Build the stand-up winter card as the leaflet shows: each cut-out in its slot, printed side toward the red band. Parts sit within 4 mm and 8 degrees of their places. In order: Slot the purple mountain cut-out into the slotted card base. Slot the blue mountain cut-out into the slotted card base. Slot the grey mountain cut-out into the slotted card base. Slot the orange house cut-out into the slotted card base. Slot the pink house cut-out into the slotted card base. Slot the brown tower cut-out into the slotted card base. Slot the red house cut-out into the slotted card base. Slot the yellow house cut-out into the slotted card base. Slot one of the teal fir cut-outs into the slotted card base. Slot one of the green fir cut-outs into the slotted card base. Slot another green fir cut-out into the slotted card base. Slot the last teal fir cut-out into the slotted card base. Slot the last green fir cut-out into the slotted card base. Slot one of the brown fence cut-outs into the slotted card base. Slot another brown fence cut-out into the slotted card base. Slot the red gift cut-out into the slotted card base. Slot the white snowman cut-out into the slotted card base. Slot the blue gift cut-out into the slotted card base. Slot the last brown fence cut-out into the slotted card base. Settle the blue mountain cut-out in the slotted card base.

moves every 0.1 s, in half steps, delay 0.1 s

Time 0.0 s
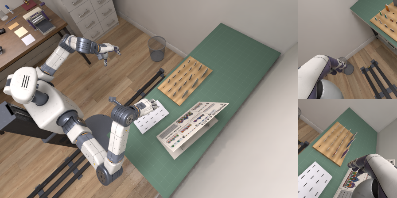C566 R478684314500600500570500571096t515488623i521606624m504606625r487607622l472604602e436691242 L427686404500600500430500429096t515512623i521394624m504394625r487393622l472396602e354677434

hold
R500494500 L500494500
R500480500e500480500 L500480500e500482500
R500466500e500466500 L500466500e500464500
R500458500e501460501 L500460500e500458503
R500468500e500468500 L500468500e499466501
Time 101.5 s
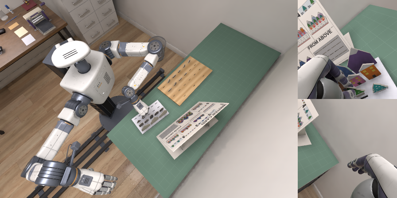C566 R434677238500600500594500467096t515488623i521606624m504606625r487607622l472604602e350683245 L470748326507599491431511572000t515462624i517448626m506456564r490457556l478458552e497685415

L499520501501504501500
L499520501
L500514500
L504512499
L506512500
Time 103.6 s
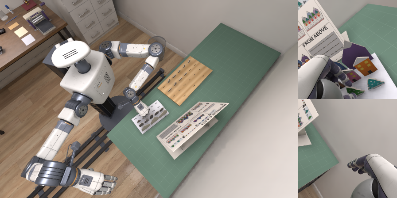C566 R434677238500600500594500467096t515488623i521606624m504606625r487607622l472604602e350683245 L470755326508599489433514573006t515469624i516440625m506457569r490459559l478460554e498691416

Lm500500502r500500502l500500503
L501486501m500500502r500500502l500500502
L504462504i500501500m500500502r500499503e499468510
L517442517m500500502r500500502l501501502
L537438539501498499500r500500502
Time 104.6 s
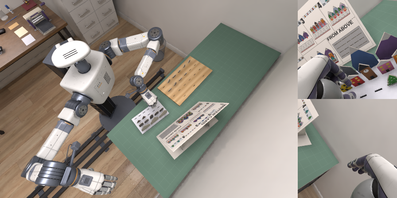C566 R434677238500600500594500467096t515488623i521606624m504606625r487607622l472604602e350684245 L486742343508599490430513571004t515467624i516440626m506456574r490459566l479461559e498682439

L576500583503494500500
L577500581e470506599
L577500581501494501500e466504592
L577500581e461502585
L577500581501494501500e460506581
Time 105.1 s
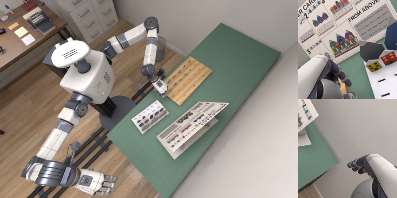C566 R434677238500600500594500467096t515488623i521606624m504606625r487607622l472604602e350683245 L505742364507599491427511568004t515467624i516440626m506456574r490459566l479461559e492683465

L577498581e460508570
L577498581503494500500e461508565
L577500581e462504556
L577500581503494500500
L567506571
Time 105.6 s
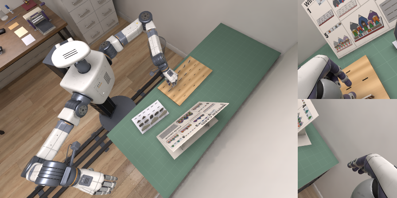C566 R434677238500600500594500467096t515488623i521606624m504606625r487607622l472604602e350684245 L524742384507600493425510565004t515467624i516440626m506456574r490459566l479461559e482685482

L549518553500496500500
L529522531
hold
hold
L499500499
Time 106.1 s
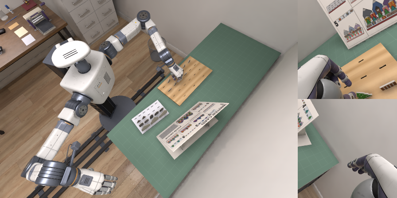C566 R434677238500600500594500467096t515488623i521606624m504606625r487607622l472604602e350683245 L533745393507600493423510564004t515467624i516440626m506456574r490459566l479461559e478687488

hold
L500504500
L500518500
L501534499
L501540499
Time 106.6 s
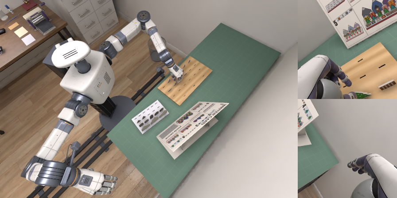C566 R434677238500600500594500467096t515488623i521606624m504606625r487607622l472604602e350683245 L533747393507600494423510564004t515467624i516440626m506456574r490459566l479461559e478687487

L500536500t500495500i501505500
L500526500
L500516500i501506500
L500508500t500496500i500506500
Lt500496500i500505500
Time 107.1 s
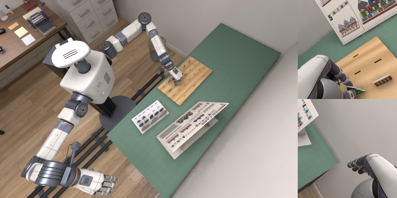C566 R434677238500600500594500467096t515488623i521606624m504606625r487607622l472604602e350683245 L533754393507600493423510564000t515462624i516445626m506456574r490459566l479461559e479690487

Lt500499500
L500498500t501496499i501506498m500500499r500500499
L500492500t501492497i501508497m500500497r500500497l500500497
L500482500i501506497l501500497
L500464500i501504498m500500497r500500497e497482500
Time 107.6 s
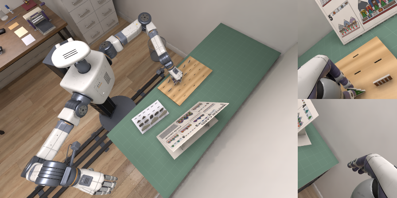C566 R434677238500600500594500467096t515488623i521606624m504606625r487607622l472604602e350683245 L533753393507600494423510564000t515463625i517450625m506456573r490459564l479461558e479690487

L500452500i501503499m500500497r500500497l501499497
L500464500m500500497
Lm500500497r500500497
Lm500500497r500500497l500500498
hold
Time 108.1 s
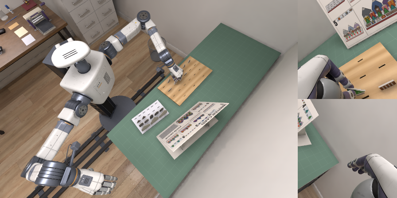C566 R434677238500600500594500467096t515488623i521606624m504606625r487607622l472604602e350683245 L533746393507600494423510563000t515463625i517450625m506456568r490459560l479460554e478687487

Lm500500497r500499498l500499498
L496488496
L493466490
L477458472501502501500t502491497m500499498r499499499l500499499
L453472445
L433490423503502503500e534480454
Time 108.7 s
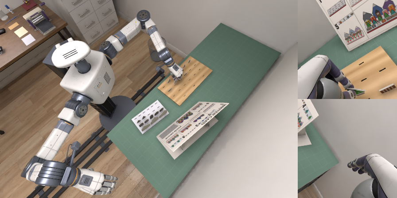C566 R434676238500600500594500467096t515488623i521606624m504606625r487607622l472604602e350683245 L531741391507600494424510564000t515463625i517450625m506456564r490458558l479459552e478686487

L426500416e539478440
L426500416503502503500
L426500416
L426500416501504501500
L426500416501504501500e537484413
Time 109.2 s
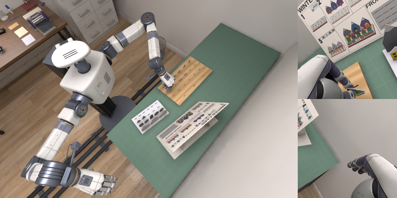C566 R434677238500600500594500467096t515488623i521606624m504606625r487607622l472604602e350683245 L514740372505600496424507565000t515463625i517450625m506455563r490458557l478458552e487681472

L426500416503504503500e534480405
L427500414t502490497i500502499r500499499e530480398
L427500414501502504500e524484392
L426500416
L427502417501502501500
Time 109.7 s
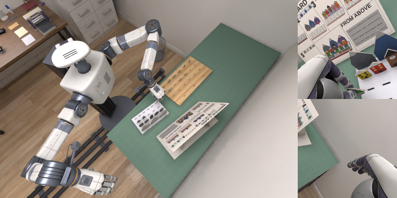C566 R434677238500600500594500467096t515488623i521606624m504606625r487607622l472604602e350683245 L495740351503600497426505567000t515463625i517450625m506455563r490457557l478458551e495677449

L429508419501502501500
L441522434501502501500e502506407
L463542458e502518438
L486544483500502500500e504522473
L497528497
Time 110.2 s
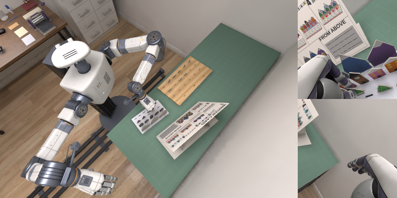C566 R434677238500600500594500467096t515488623i521606624m504606625r487607622l472604602e350683245 L480744333502600498427503568000t515463625i517450625m506455563r490457556l478458551e497678425

hold
hold
hold
L497512503496502496500
L494522506493506493500
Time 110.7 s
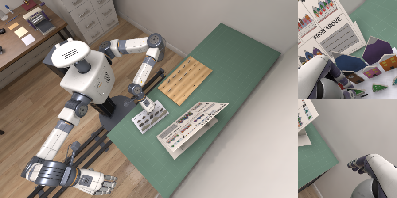C566 R434677238500600500594500467096t515488623i521606624m504606625r487607622l472604602e350683245 L480748333502600498427503569000t515463625i517450625m506455563r490457556l478458551e498680424

L494522506493506496500
L499514501
L503510500
L504512499
L503514500
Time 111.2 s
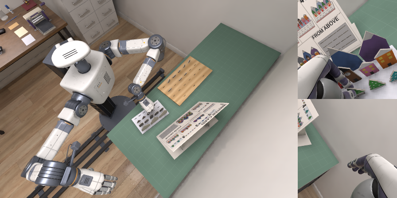C566 R434676238500600500594500467096t515488623i521606624m504606625r487607622l472604602e350683245 L479752334505600494429508571000t515463625i517450625m506455563r490457556l478458551e498684425

L500516500
hold
hold
hold
L499502501487500487500
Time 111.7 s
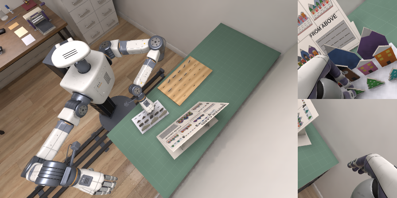C566 R434677238500600500594500467096t515488623i521606624m504606625r487607622l472604602e350683245 L479754334505600494429507570000t515463625i517450625m506455563r490457556l478458551e499686425

L499502501474500480500t501492497i500502499e503522511
L497504503477500483500t500497499i500501500
Lt500501500i500499500
Lt501503500i500496501
Lt500505500i499495501
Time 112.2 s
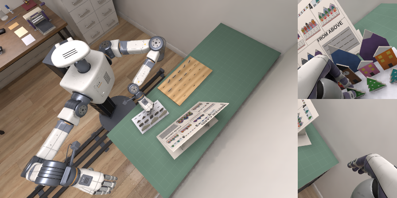C566 R434676238500600500594500467096t515488623i521606624m504606625r487607622l472604602e350683245 L479754333515597482431523569000t515464625i517450625m506455563r490457556l478458551e499689426

Lt501507499i498484501m500501505r500501502l500501502
Lt500507499i498485500m500502507r500502506l501502506
Lt500501500i499492499m500502508r500502506
Lt500495500i500499499m500500505r500501503l500501502
Li500502500m500499503r500500502l500500502
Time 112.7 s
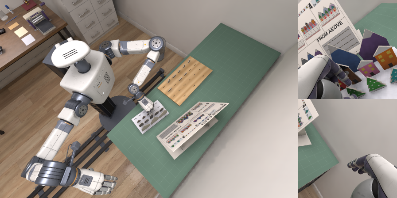C566 R434676238500600500594500467096t515488623i521606624m504606625r487607622l472604602e350683245 L480755333515597482431523569010t515473624i516437625m506457570r490459562l479460556e499689426

Lt500496500i500502500m500500502r500500502
L500494500m500500502l501501502
L501472504r500500502l500500502
L510450513r500500502
L531446539501498501500l500500501
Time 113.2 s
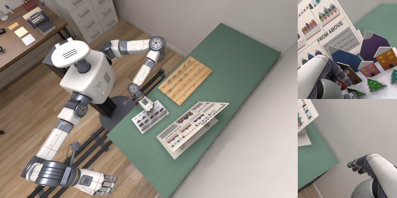C566 R434677238500600500594500467096t515488623i521606624m504606625r487607622l472604602e350683245 L480753334514597482431523569004t515467624i516439625m507457574r490459564l479461558e499688427

L550458566e490462596
L564476586501498501500e483474618
L569490590501498501500e477488626
L572498593503498503500e469498623
L572500593503498503500e462504619
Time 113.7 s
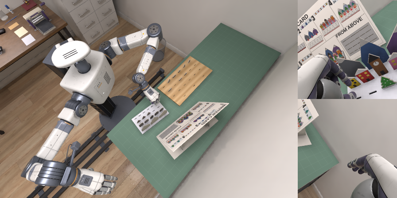C566 R434676238500600500594500467096t515488623i521606624m504606625r487607622l472604602e350684245 L492744349514598483430522568004t515467624i516439625m507457574r490459566l479461560e496681450

L570500591503498503500e456504611
L572500593504498501500e450502605
L572500593504498501500e447502591
L572500593e446502581
L573500591503498503500e448508573
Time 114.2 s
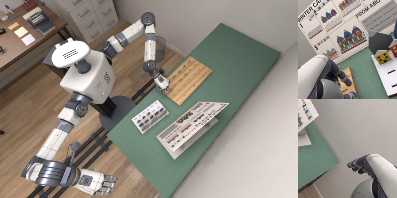C566 R434677238500600500594500467096t515488623i521606624m504606625r487607622l472604602e350684245 L509744372512598486428518567004t515467624i516439625m507457574r490459566l479461560e485682477

L570500591503496503500e451508561
L570500591e452508554
L570498591501498501500
L572500593503498503500
L572500593504498501500
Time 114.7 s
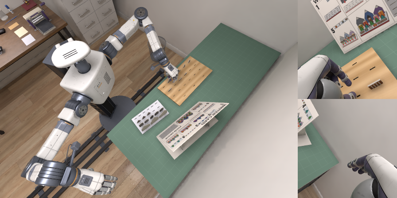C566 R434677238500600500594500467096t515488623i521606624m504606625r487607622l472604602e350684245 L527744395511599488427516566004t515467624i516439625m507457574r490459566l479461560e473683492

L572500593504498501500
L572500593
L572500593503498503500e485502513
L572500593
L572498590504498501500
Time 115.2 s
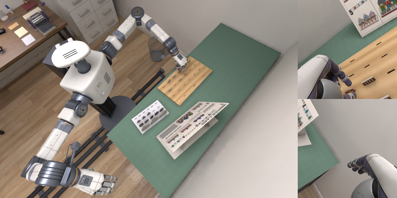C566 R434677238500600500594500467096t515488623i521606624m504606625r487607622l472604602e350683245 L544744418509599490425513565004t515467624i516439625m507457574r490459566l479461560e467686498

L570500591
L570500591504498501500
L567504586
L553512566503498500500
L534520545
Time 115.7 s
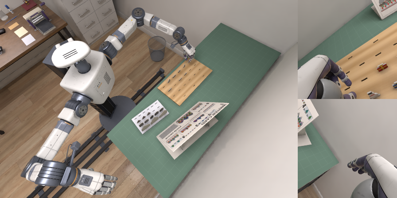C566 R434676238500600500594500467096t515488623i521606624m504606625r487607622l472604602e350683245 L562744440507599493424510564004t515467624i516439625m507457574r490459566l479461560e468688497

L516516521
hold
hold
hold
hold
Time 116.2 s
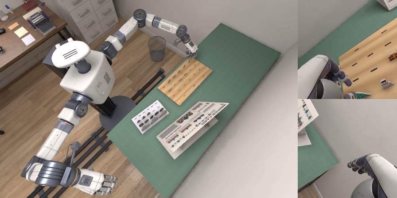C566 R434677238500600500594500467096t515488623i521606624m504606625r487607622l472604602e350683245 L566747446508600494424510564004t515467624i516439625m507457574r490459566l479461560e470689495

L500520500e503496497
L501536501
L501540501
L500532500t499495500i500505500
L500522500
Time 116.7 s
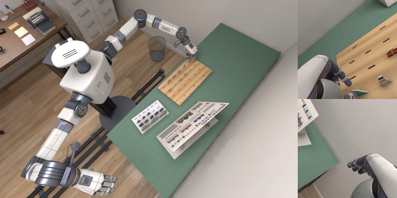C566 R434677238500600500594500467096t515488623i521606624m504606625r487607622l472604602e350683245 L566752446507600494424510564004t515467624i516439625m507457574r490459566l479461560e471690495

L500516500t500495500
Lt500495500i500505500
Lt500496500i500505500
L500500500t500495500i501505500
L500498500t501497498i501504498
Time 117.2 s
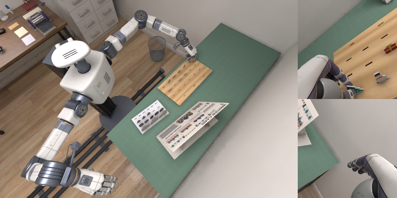C566 R434677238500600500594500467096t515488623i521606624m504606625r487607622l472604602e350683245 L566756446508600494424510564000t515461625i516445626m506457574r490459566l479461560e471691494

L500492500t501492497i501508497m500500497r500500497l500500498
L500482500i501507497l501500497
L500464500t501487497i501507498m500500497r500500497
L499454499t501487497m500500497r500500497l501499497
L500464500i501505498m500500497r500500497
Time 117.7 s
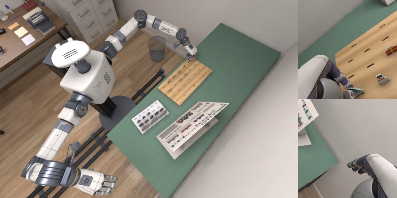C566 R434677238500600500594500467096t515488623i521606624m504606625r487607622l472604602e350683245 L566752446508600494424510564000t515463625i517450625m507457571r490460563l479461557e471690495

hold
Li502508497m500500497r500500497l500500498
L500500500
Lt502488496i501506498m500500497r500499497l500500498
L497484497
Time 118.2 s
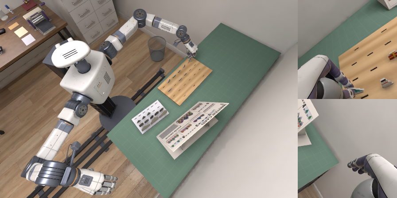C566 R434677238500600500594500467096t515488623i521606624m504606625r487607622l472604602e350683245 L566748447508600494424510564000t514462625i518449625m507457567r490460559l479460554e470689495

L496460496
L483440483m500499498r500499499l500499499
L461434465501500501500e478476514
L439446443
L424468429501502504500
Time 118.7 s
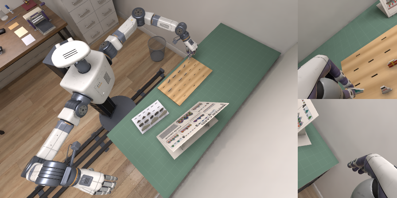C566 R434677238500600500594500467096t515488623i521606624m504606625r487607622l472604602e350683245 L563738443508600494424510564000t515462625i517449625m507456564r490458557l478459552e468687497

L420490422
L421500420
L420500416501502501500
L421500414e501484496
L424500412501502501500t503488496r499499500l500499500
